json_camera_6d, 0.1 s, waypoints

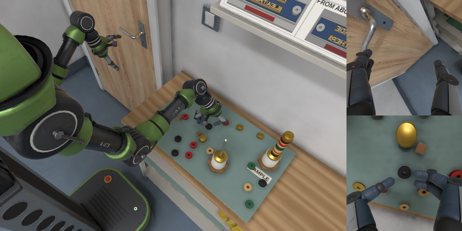R 165 38 1098, 7 57 82, -95 -23 23, 36, tips 0 -27 130, 12 25 130, -12 26 131. L -269 -300 1141, 38 -3 92, -2 100 4, 126, tips 0 75 145, 12 -74 147, -12 -74 147. Base. Camera 1775, -2 -56 -83
{"right": {"position": [0.165, 0.038, 1.098], "rotation": [-0.319, 0.793, -0.519, -0.946, -0.228, 0.233], "gripper": 0.036, "thumb": [0.000, -0.027, 0.130], "index": [0.012, 0.025, 0.130], "middle": [-0.012, 0.026, 0.131]}, "left": {"position": [-0.269, -0.300, 1.141], "rotation": [0.924, 0.035, -0.381, -0.021, 0.999, 0.041], "gripper": 0.126, "thumb": [0.000, 0.075, 0.145], "index": [0.012, -0.074, 0.147], "middle": [-0.012, -0.074, 0.147]}, "base": [0.000, 0.000, 0.000]}

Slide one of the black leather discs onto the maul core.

{"right": {"position": [0.166, 0.049, 1.114], "rotation": [-0.315, 0.803, -0.507, -0.947, -0.229, 0.226], "gripper": 0.026, "thumb": [0.000, -0.022, 0.130], "index": [0.012, 0.020, 0.130], "middle": [-0.012, 0.021, 0.131]}, "left": {"position": [-0.269, -0.300, 1.141], "rotation": [0.923, 0.034, -0.384, -0.023, 0.999, 0.033], "gripper": 0.126, "thumb": [0.000, 0.075, 0.145], "index": [0.012, -0.074, 0.147], "middle": [-0.012, -0.074, 0.147]}, "base": [0.001, 0.001, -0.001]}
